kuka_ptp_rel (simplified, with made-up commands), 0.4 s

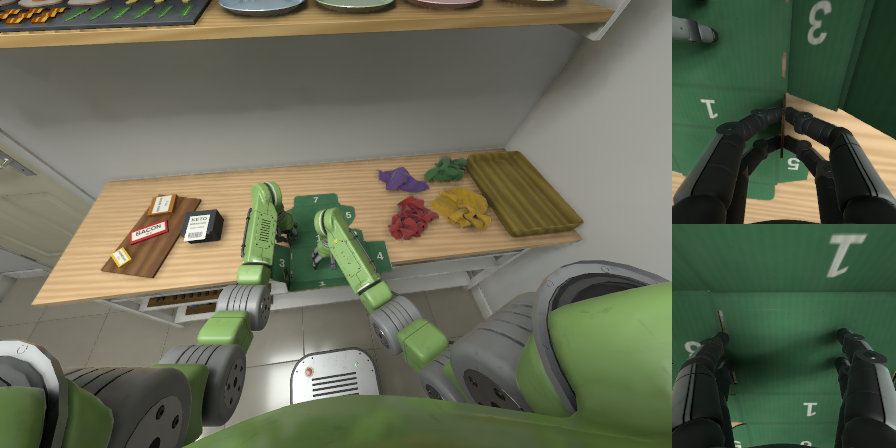R joints -22 -5 39 65 138 122 70, 466 -41 881, 0 0 -100, 0 100 0, 118, tips 18 -68 149, 18 65 150, -18 69 149, -18 -69 149. L joints -7 15 25 61 143 120 57, 578 117 913, 6 -7 -100, 0 100 -7, 0, tips 19 5 145, 18 -7 146, -18 -7 146, -18 4 146. Torso joints 823. Base. Camera 104 -9 1658, 56 -7 -83, -13 -99 0

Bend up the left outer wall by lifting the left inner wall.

R: PTP_REL {A1 0.58, A2 1.94, A3 -0.69, A4 -1.46, A5 0.25, A6 -0.49, A7 -0.30}
R: GRIP(126.1)
R: SET_thumb({thumb_x -0.3, thumb_y -1.8, thumb_z -0.7})
R: SET_index({index_x 0.0, index_y 2.6, index_z -1.4})
R: SET_middle({middle_x 0.0, middle_y 1.1, middle_z -0.8})
R: SET_ring({ring_x 0.0, ring_y -1.1, ring_z -0.8})
L: PTP_REL {A1 -0.01, A2 2.48, A3 -1.22, A4 -2.09, A5 0.76, A6 -1.40, A7 0.74}
